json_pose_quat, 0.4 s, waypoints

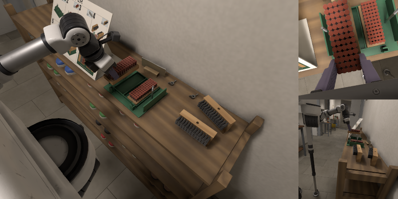R 541 226 138, 38 0 -93, -4 -100 -2, 43. Base. Camera 265 -187 595, 48 38 -79, 66 -75 4
{"arm": {"position": [0.541, 0.226, 0.138], "rotation": [0.005, -0.981, 0.021, -0.193], "gripper": 0.043}, "base": [0.000, 0.000, 0.000]}

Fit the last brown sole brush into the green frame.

{"arm": {"position": [0.582, 0.223, 0.081], "rotation": [0.030, -0.977, 0.025, -0.212], "gripper": 0.033}}
